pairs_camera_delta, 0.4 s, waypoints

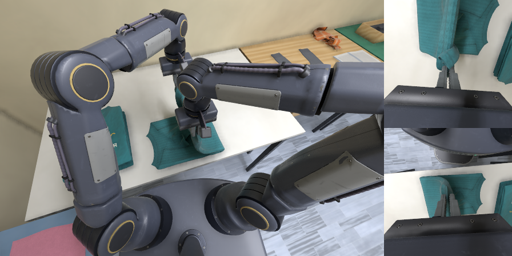R 12 13 516, 1 52 86, -95 27 -16, 8. L -57 -179 630, 0 52 86, -95 26 -16, 4. Base. Camera 689, 0 -52 -86

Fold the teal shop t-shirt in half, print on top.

R: position x=-26 y=+17 z=+14 rotation rx=+1.7 ry=+4.8 rz=-2.8 grip=-4 | L: position x=-25 y=+18 z=+14 rotation rx=+1.7 ry=+4.6 rz=-2.7 grip=-4
